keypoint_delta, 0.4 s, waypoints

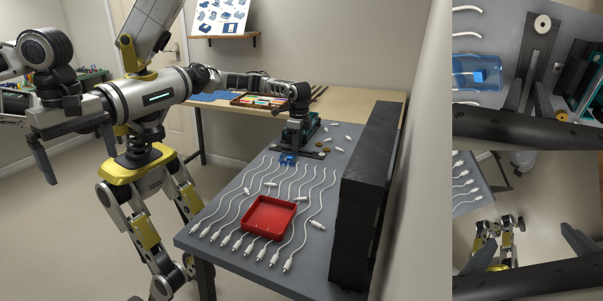R -289 252 483, 0 100 0, -63 0 -78, 110. L 232 487 969, 0 100 0, 52 0 86, 22. Base. Camera 510, -3 45 89, 100 7 0

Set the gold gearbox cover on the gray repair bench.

R499500500 L500456501500501500500501500 B500500500
